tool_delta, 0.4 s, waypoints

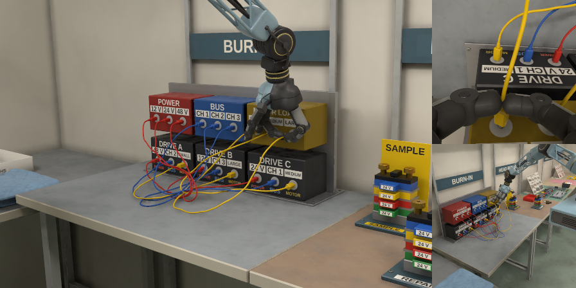R 175 292 1473, 12 95 29, -79 -9 61, 0, tips 0 -14 158, 30 99 175, 0 9 158, -30 101 174. Camera 1330, -1 20 98, 100 3 0

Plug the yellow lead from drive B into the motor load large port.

R481501503500499498500t500519487i500499501m500473482r500495502
